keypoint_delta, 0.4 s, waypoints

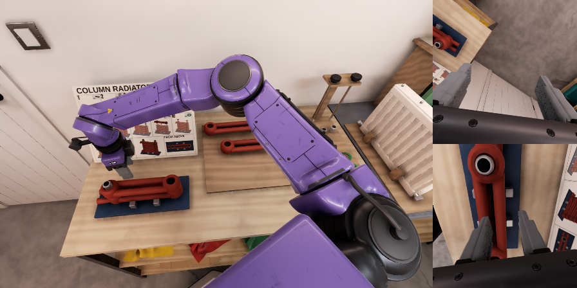R -278 541 329, -1 100 1, -25 -1 97, 40. L -540 235 74, 0 100 0, -84 0 -54, 94. Base. Head -33 52. Camera 695, 0 78 62, 100 0 0

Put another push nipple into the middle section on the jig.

R646501571483500497522501501 L500500500500500499500500499 B500500500 E501500
